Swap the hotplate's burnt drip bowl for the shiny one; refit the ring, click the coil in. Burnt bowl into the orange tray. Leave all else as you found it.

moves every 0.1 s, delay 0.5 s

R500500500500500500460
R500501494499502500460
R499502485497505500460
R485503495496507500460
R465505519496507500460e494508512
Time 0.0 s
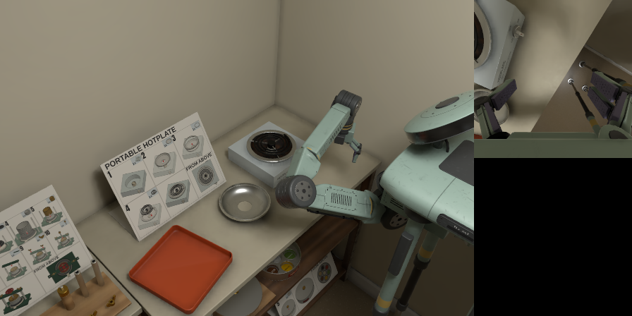C541 R586769568500599511595504470120e539737490

R451506540496506500460e498495518
R447506546497505501460e499492525
R448506547498504501460e497498532
R448507549499504501466
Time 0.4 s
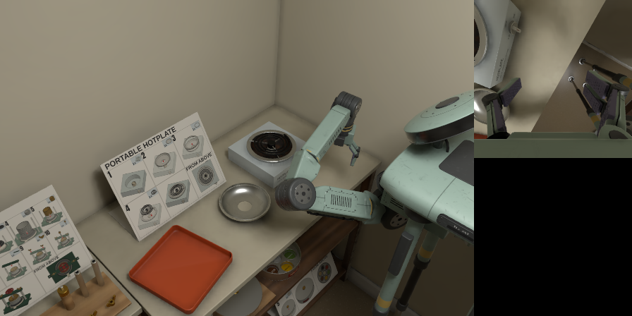C541 R584769565500600508593503464099e538740489

R448508550499504502500
R449509551499504502500
R454511547
R460514540500502502500
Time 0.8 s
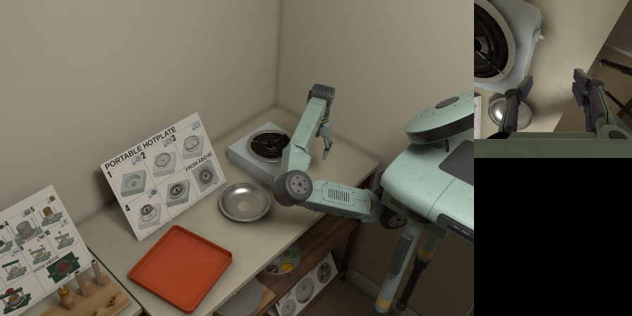C541 R566771580501600503591500458067e537739496

R472512527
R486508514
R495504505501500501500
hold
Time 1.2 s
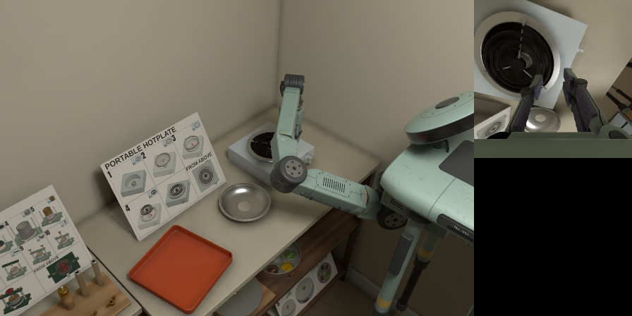C541 R542776603501600500588499453038e536742517

hold
R500500501
hold
hold
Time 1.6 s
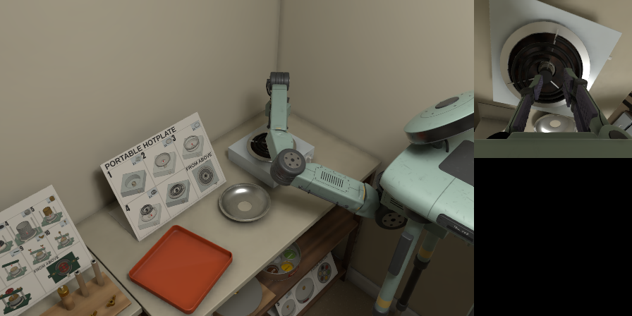C541 R535779611500600500587499452038e537744524

R499502500
R493508500
R487515501
R488517501
R495514500
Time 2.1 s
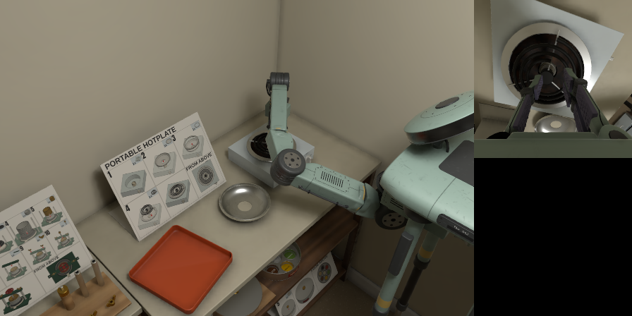C541 R535779611500600500587500452038e537744524

R499507500
hold
hold
R500500500500500500462
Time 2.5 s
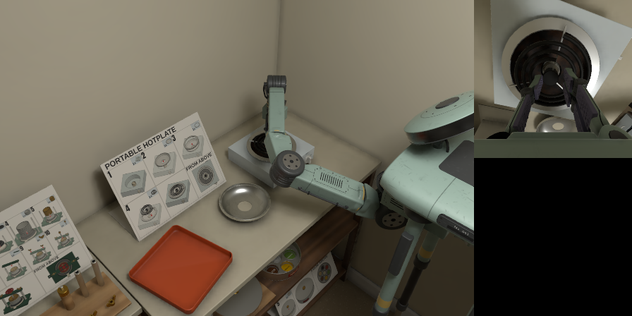C541 R531784611500600500588500452038e536745524

hold
hold
hold
hold
hold
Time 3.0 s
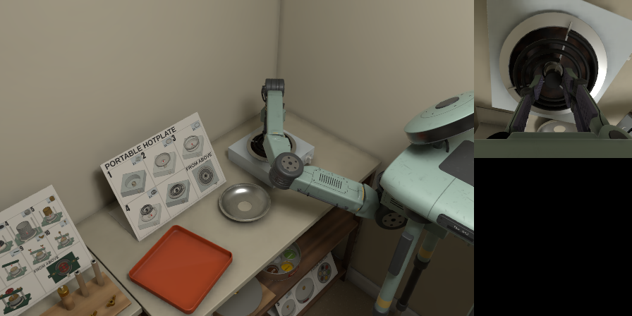C541 R531786611500600500587500452038e535747524

hold
hold
hold
hold
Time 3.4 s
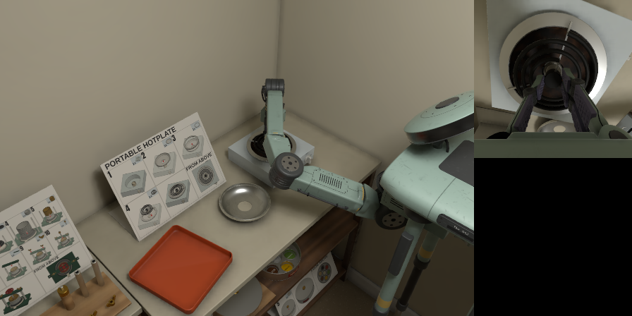C541 R531786611500600500587500452031e535747524

R500486500
R500472500
R500459500
R502458501
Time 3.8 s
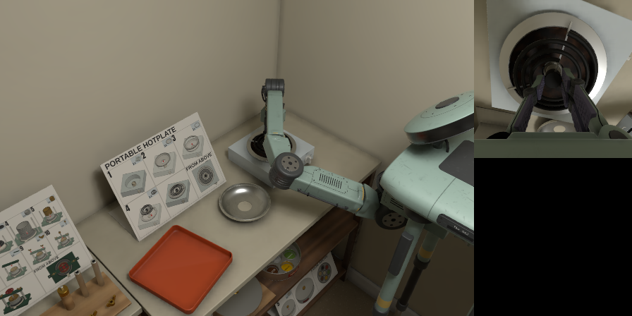C541 R531786611500600500588500452031e535747524

R506457505502500499500
R515458512506500497500
R530466526514499493500
R544476539521499488500
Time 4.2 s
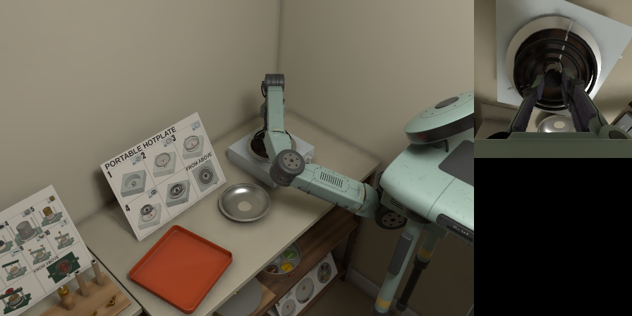C541 R531779611500600500587500452031e536745524

R549490545525499485500
R550500546527498484500
R545517544527498484500
R539532540526499484500
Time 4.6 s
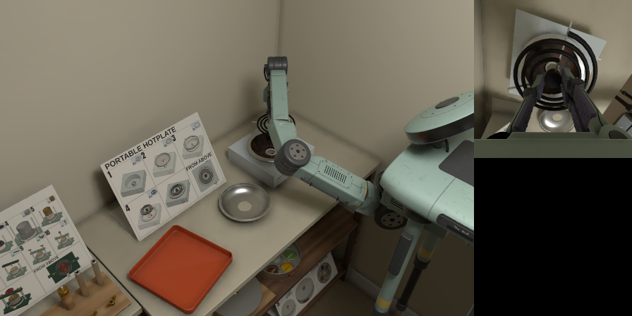C541 R535762615504600506588500452031e540737528

R529549530522500487500
R518557519515500491500
R510557510509500494500
R505549505505500497500e499544492
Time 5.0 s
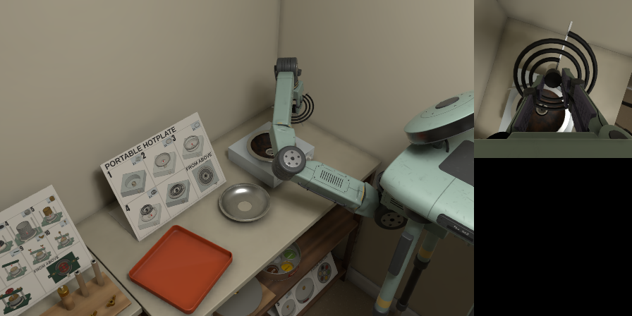C541 R557760635524586544589499454031e536748528

R502531501e500525495
R501515499
hold
hold
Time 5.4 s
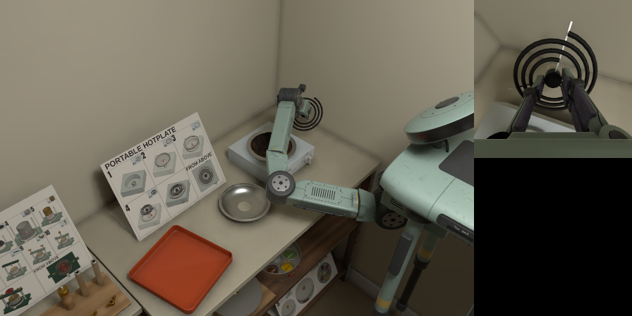C541 R566779645535571562589497454031e532767524

R500500500
hold
hold
hold
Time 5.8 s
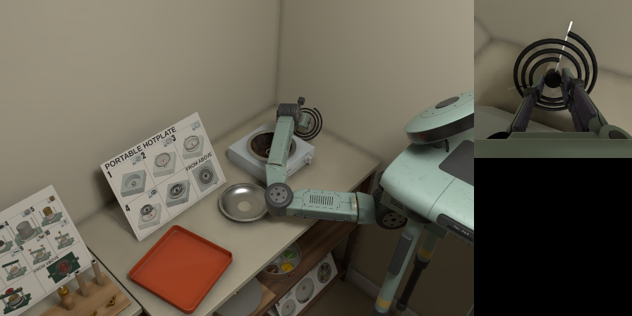C541 R567791645536568564589497454031e532779522

R500506499501499499500
R500512499
R500513500500500499500
R500509500
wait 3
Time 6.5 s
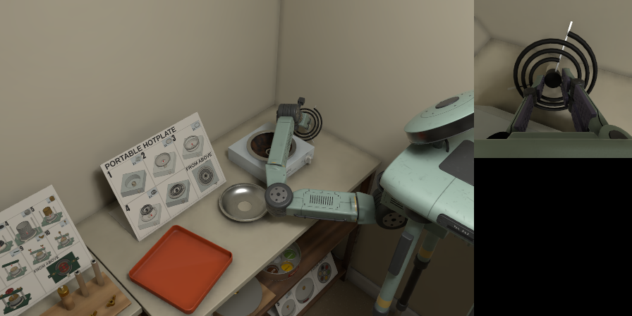C541 R567793645535568564589497455031e532781521

R501500500500500500510
R501500500500500500509
hold
hold
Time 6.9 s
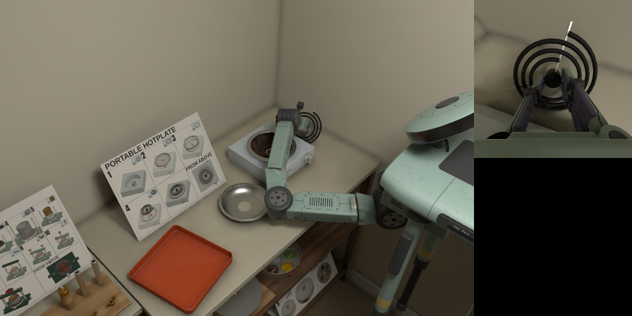C541 R566796645536568564589496454031e532782521

hold
hold
hold
hold
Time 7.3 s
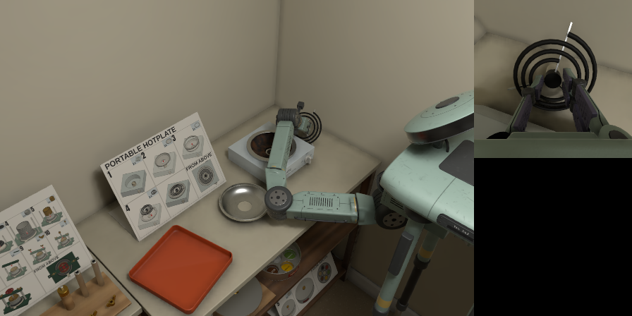C541 R567796645536568564589496454040e532782521

R495492493500500500540
R490483485499499501540
R479474480495497505540
R469470479489494510540
R459472477483492515540
R453479473480491518540
R448485471479490519540
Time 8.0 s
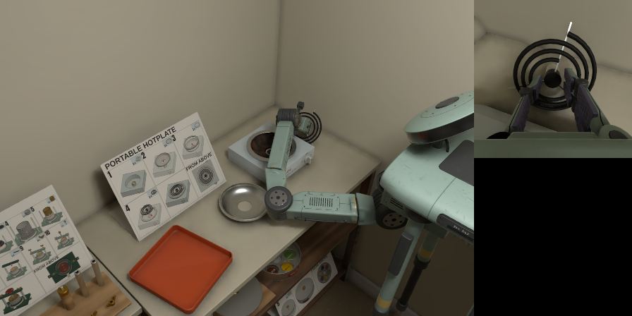C541 R566795644536568564589496454040e532782520

R448489471479489519540
R448493470479489520536
R450497471479490519500
R455504473481490517500
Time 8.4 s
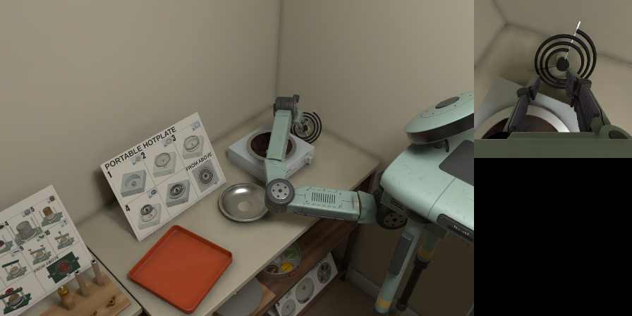C541 R552783634518583553593504462054e532760517

R463510479485492514500
R478511487491495509500
R491508495496498504500
R498504499
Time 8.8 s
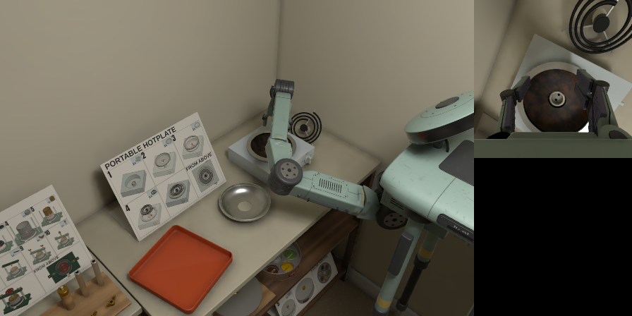C541 R533779623492595531594518472085e535746518

R499502500
R500501500
hold
hold
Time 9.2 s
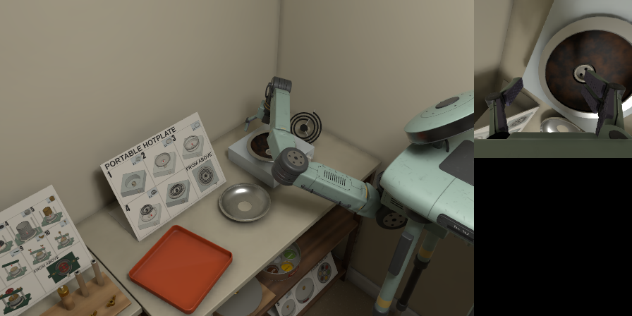C541 R518782615471595509593530477103e538739520

R500509500499500499500
R500518500
R500524501499500498500
R501524501499500497500
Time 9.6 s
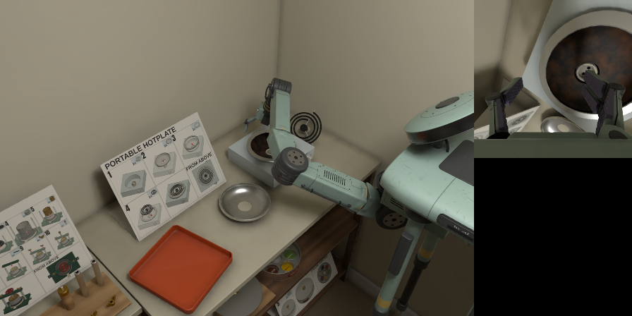C541 R517783614470595508592531477103e538739520

R501520501
R500514500500501499492
R502508499
R503503499500500500500
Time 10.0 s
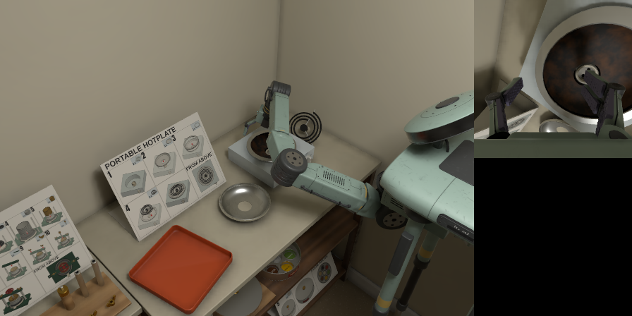C541 R517788614471595507593530477103e537741521

hold
R501501500
hold
hold
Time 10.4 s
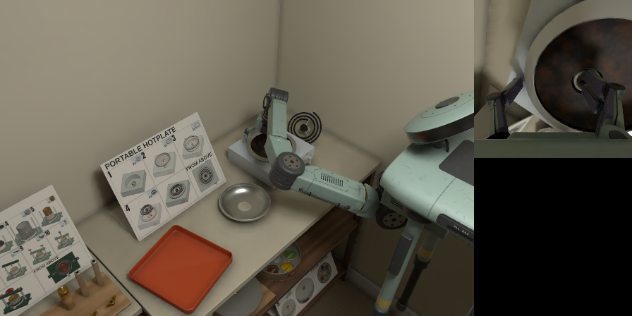C541 R518795615474596506593527476102e536745521

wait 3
R502501500
hold
hold
R502501499
hold
hold
R503501500
R502501500500500501500
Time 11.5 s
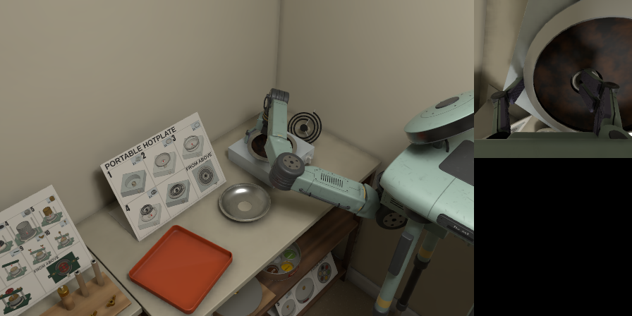C541 R518795614474596506593527476095e536745520

R502500500501500503500
R502499500501500505500
R502499500501500505500
R502499500501500504500
hold
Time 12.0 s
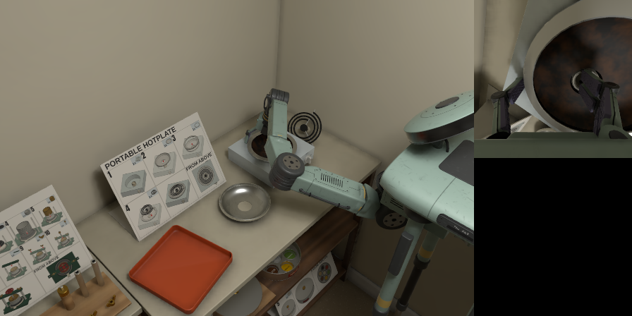C541 R518795614473596506593527477096e536745520

hold
hold
R502501500500500501491
hold
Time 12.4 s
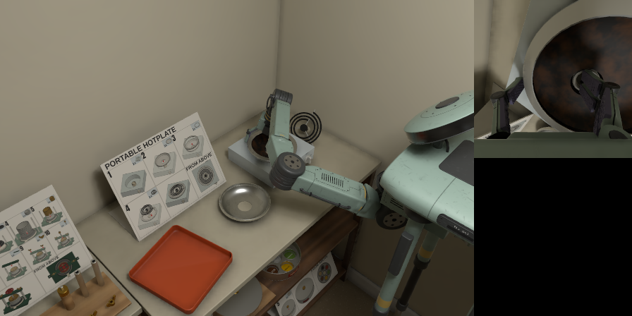C541 R518795614468594508592533477096e536743519

R501501500
hold
hold
hold
hold
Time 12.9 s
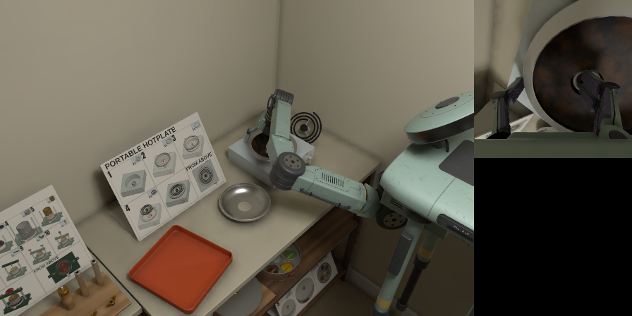C541 R518794614467594508591534477095e536743519

R502501500
hold
R502500500
R501497500
R501491500
R501482500
R500473500
R500477500
R500487500
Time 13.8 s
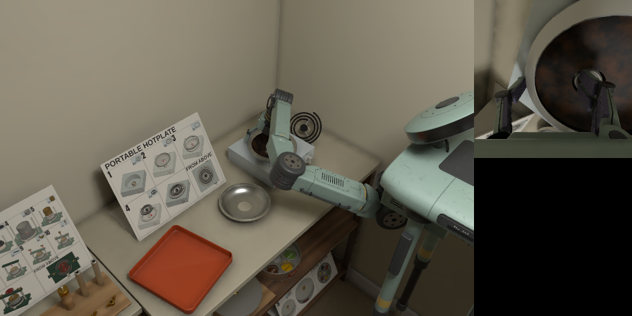C541 R518794614467594508591534477090e536743519

R500497500
hold
hold
hold
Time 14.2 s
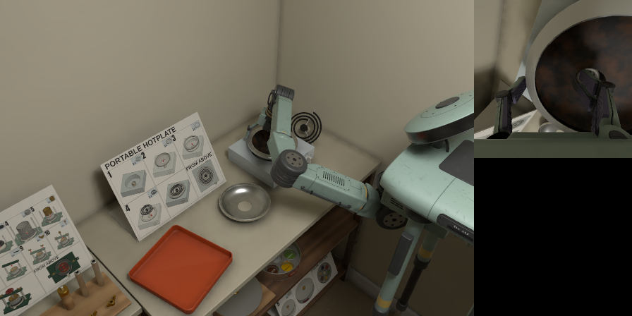C541 R518788614467594508591534477090e537740520

R498491491500498500500
R494484480500495499500
R487484462500491499500
R482491448500488499500
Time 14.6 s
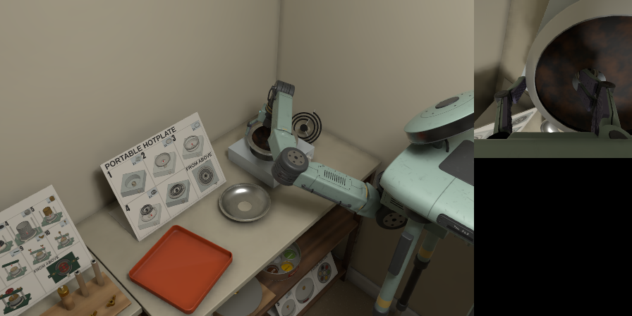C541 R518785614467594508591534477090e538739520

R477496441500487499500
R475499439500487499500
R474501441500488499500
R472503441499488499500
R471503441499489499500
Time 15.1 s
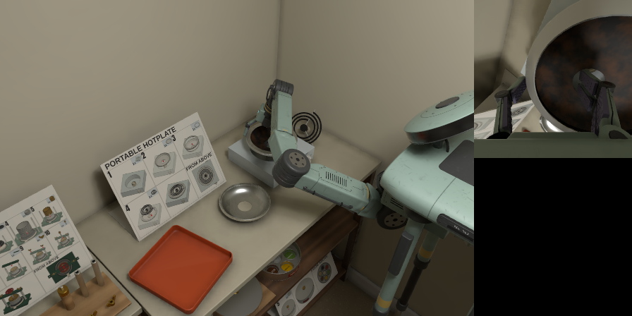C541 R515781606466594506593534484089e538736513

R470503442499489499500
R469504442500490499500e509509465
R468505442500490499500e509510467
R468505443500490499500e509509471
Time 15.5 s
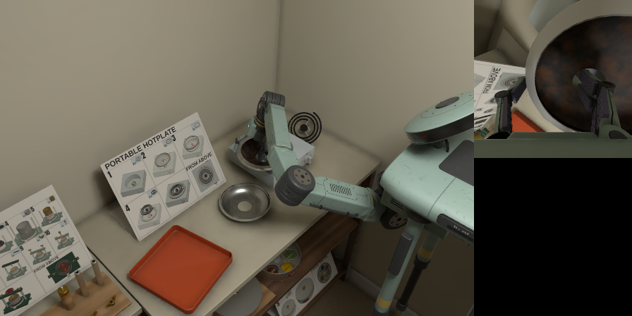C541 R504780578466594500594534503089e540736488

R468504444500490500500
R467505444500491500500
R467505445499492500500
R466506445499492500500
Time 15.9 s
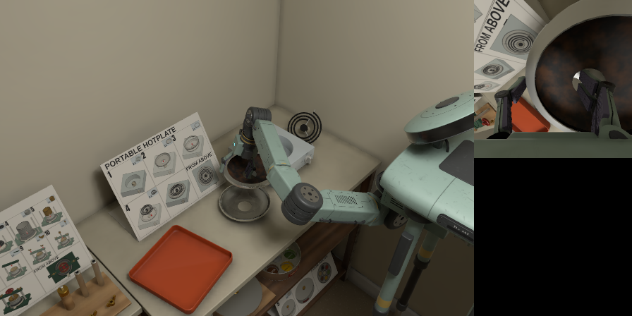C541 R492781557467594495593533515089e543738477

R467506447500492500500
R466506446500491500500
R466507446500492500500
R465507447500493500500
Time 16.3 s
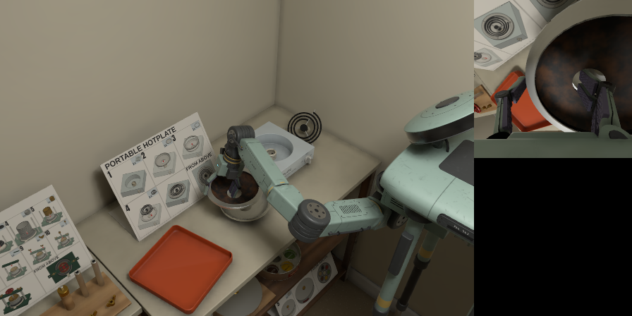C541 R479784534469595491590532528089e547742465

R464508446500492500500
R464510448500492500500
R466511450500493500500
R470512456499495500500
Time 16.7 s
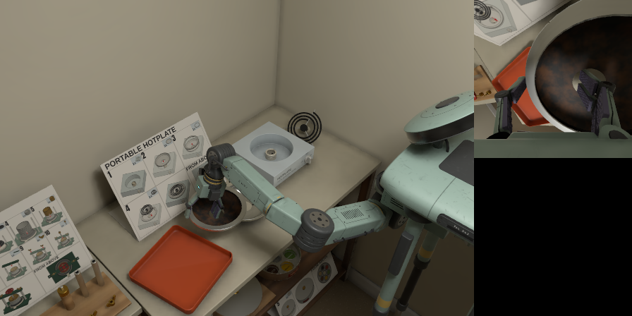C541 R464787510471595487587532539089e549745460

R476513465499496500500
R485509480499497501500
R492505492
hold
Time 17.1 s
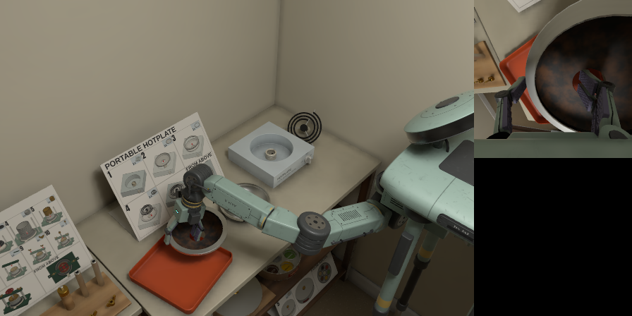C541 R447791485474595484581531549089e545750463

R499500501
hold
hold
R501509501
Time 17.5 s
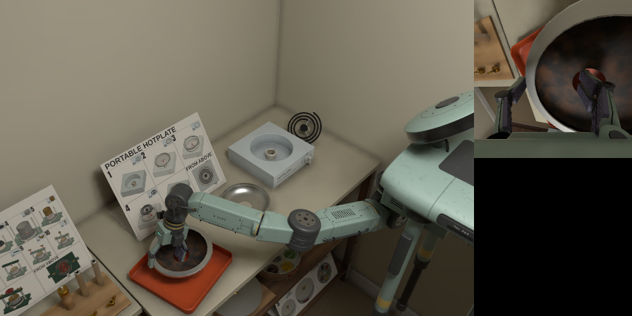C541 R439796473475595483579530554089e542753467

R501518501
R501520501500500500500
R501513501
R501506500500500500500
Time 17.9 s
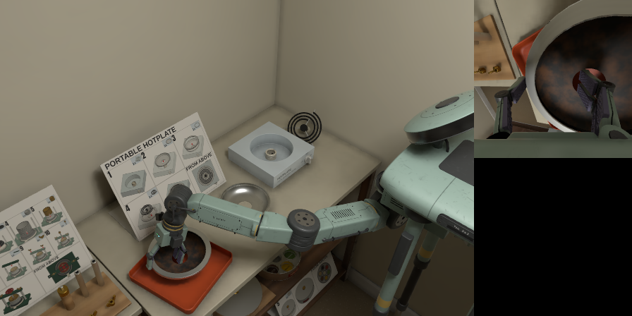C541 R438796472474595482578532553089e542753467

hold
hold
hold
R501499501500500500511
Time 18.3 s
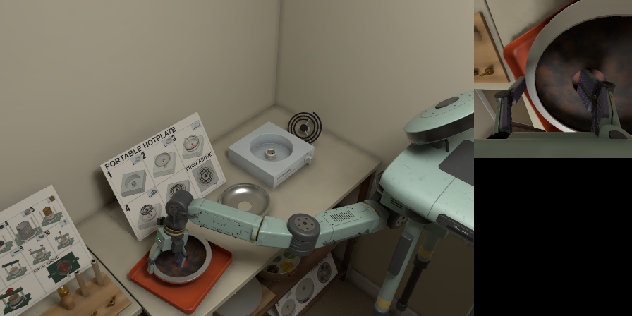C541 R439803473474595481578532553089e542756465

hold
hold
R500500500
hold
hold
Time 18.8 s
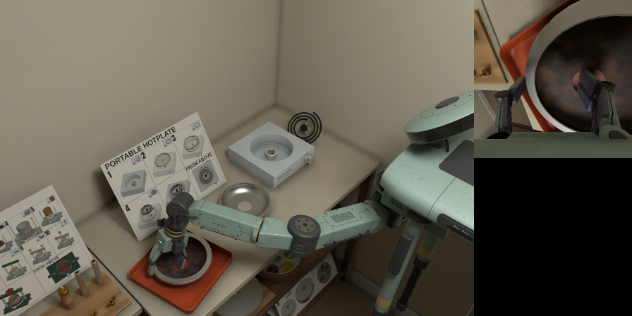C541 R439804473474595481578532553089e543756465

R500500500
hold
hold
R500487500
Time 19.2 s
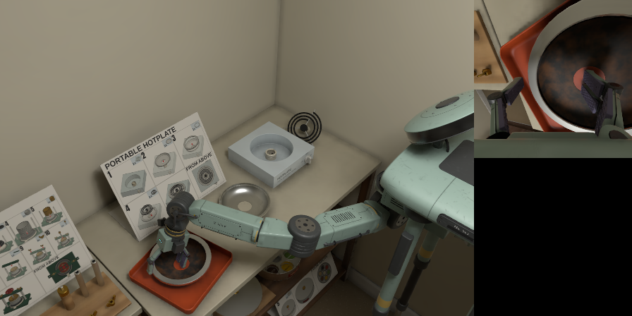C541 R439803473474595481578532553101e543756465

R501473501500500500460
R508464507502503501460
R518467514505507502460
R532475525508512504460e527494461
R544483536511515505460
R553490542513518506460
R553494542514518506460
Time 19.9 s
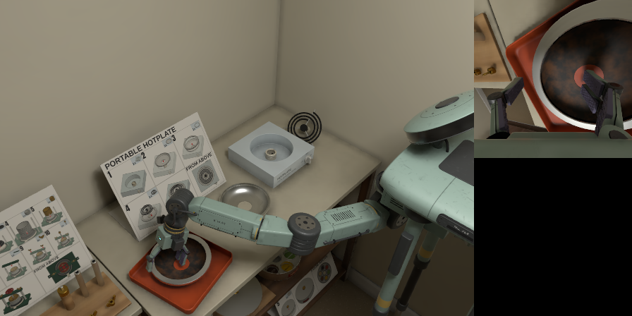C541 R439798473474595481578532553100e543754466

R555497543514519506465
R553498542513518505500
R553499541513518505500
R554500541514519505500
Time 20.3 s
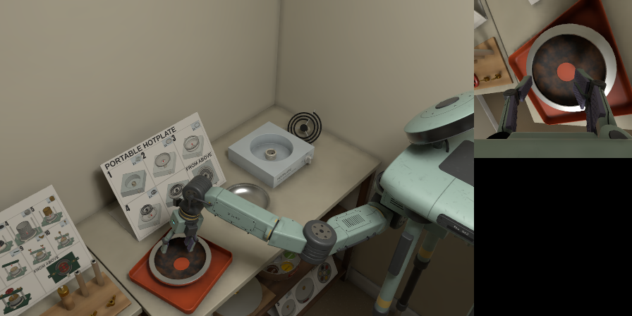C541 R454787485465594498585532542065e557751447

R556501541514519505500
R555502541513518505500
R556503542513518505500
R555504541513518506500
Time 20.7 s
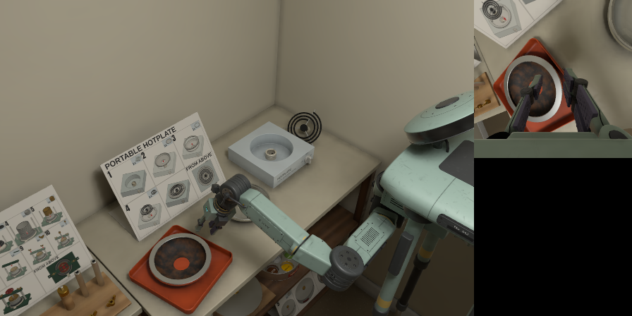C541 R473785500460589521590534527034e568758436

R555506540513518506500
R554509539512518505500
R548512536511516504500
R539514530510514504500
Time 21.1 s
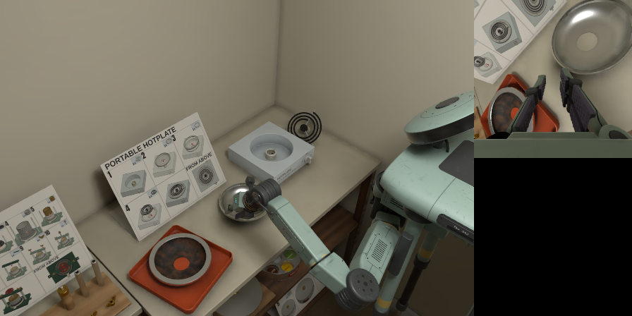C541 R496785517462579547592538510026e578771428

R522511518506508502500
R509508508503504500500
R502504503
hold
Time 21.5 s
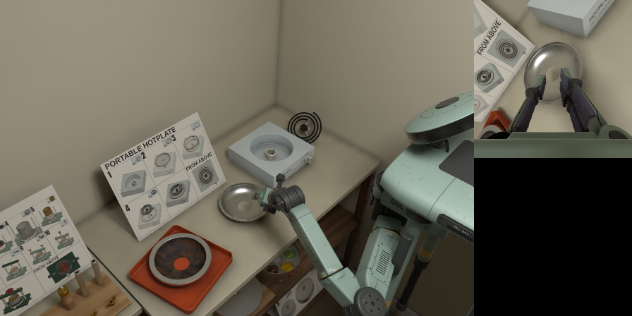C541 R519788533469567568589546495026e585788426

R500501500
hold
hold
hold
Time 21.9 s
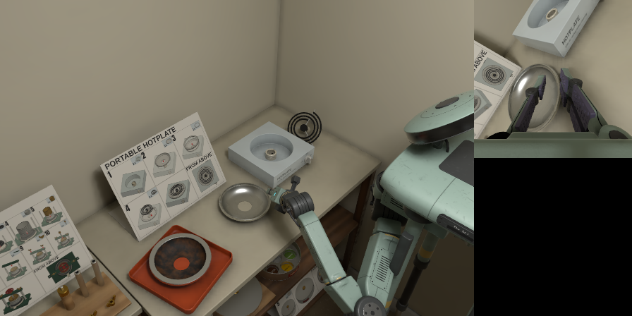C541 R530792542476559577586550488026e588799428

R499510500
R497519499499500501500
R496519499
R496514500
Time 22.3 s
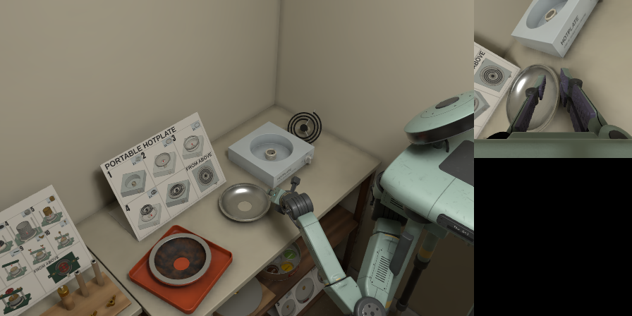C541 R530793542477559578586550488026e588800428

R497511500
R497509500
R498506500
hold
hold
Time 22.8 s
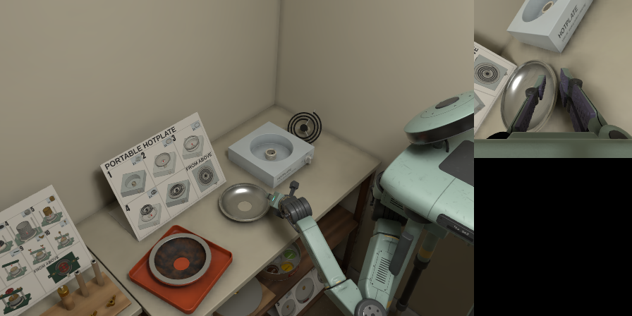C541 R529799541476559577585551488026e590804428

R500499500500500500474
hold
R500500500
hold
